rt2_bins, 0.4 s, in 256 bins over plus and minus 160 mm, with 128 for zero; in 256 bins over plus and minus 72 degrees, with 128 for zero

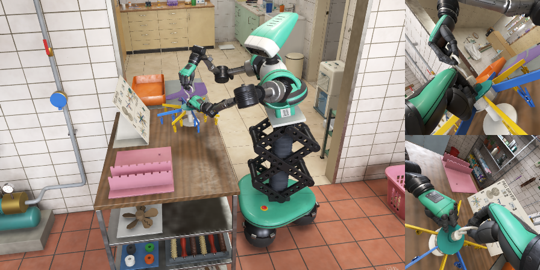R 533 -18 221, 6 2 -100, 64 77 5, 0, tips 15 42 124, 23 51 125, 6 50 125, -10 42 60, -22 41 55. L 512 10 114, 44 -57 -69, -42 55 -72, 0, tips 21 -44 80, 18 -47 124, 6 -44 74, -10 -40 66, -22 -39 60. Base. Camera 426 1740 907, 2 -87 -49, -100 0 -4

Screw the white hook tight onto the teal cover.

0 129 127 128 128 127 67 255 128 129 127 128 128 127 128 128 128 128 129 126 128 129 127 128 128 128 128 128 128 255 128 128 128 129 130 128 128 128 128 128 128 128 128 128 128 128 128 128
